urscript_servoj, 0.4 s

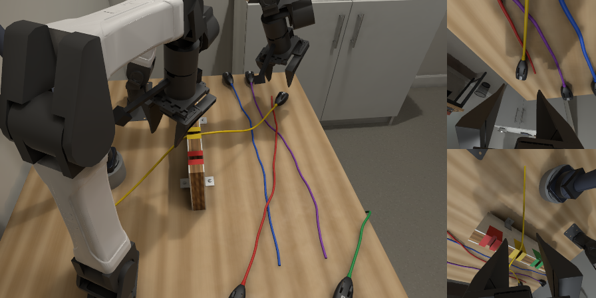R joints 61 4 93 78 80 10, 158 -49 937, -10 17 -98, -77 61 18, 55. L joints 10 18 94 49 107 54, 465 246 859, 36 24 -90, -71 69 -10, 62. Camera 214 -547 1368, 9 72 -69, 99 -11 1
servoj([1.0625, 0.0645, 1.6196, 1.3597, 1.4007, 0.1756]) # right
rq_move(69) # right
servoj([0.1732, 0.3113, 1.6421, 0.8485, 1.8725, 0.9420]) # left
rq_move(43) # left

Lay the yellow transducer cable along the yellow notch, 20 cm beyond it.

servoj([0.9706, -0.0676, 1.6614, 1.3715, 1.3850, 0.2697]) # right
servoj([0.1741, 0.2038, 1.6681, 0.8997, 1.8321, 0.8314]) # left
